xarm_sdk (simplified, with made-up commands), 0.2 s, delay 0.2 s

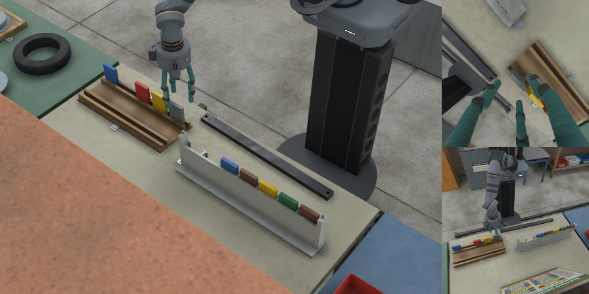R 571 -231 916, 0 1 -100, 100 0 0, 68. Base. Camera 1607 839 2254, -52 -45 -73, -64 77 -2
arm.set_servo_cartesian([571.1, -230.5, 915.6, 179.8, -0.7, 89.8])
arm.set_gripper_position(453)
base.move(0.0, 0.0, 0.0)

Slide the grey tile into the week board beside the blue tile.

arm.set_servo_cartesian([571.2, -230.2, 907.6, 179.7, -0.8, 90.0])
base.move(0.1, 0.1, 0.0)
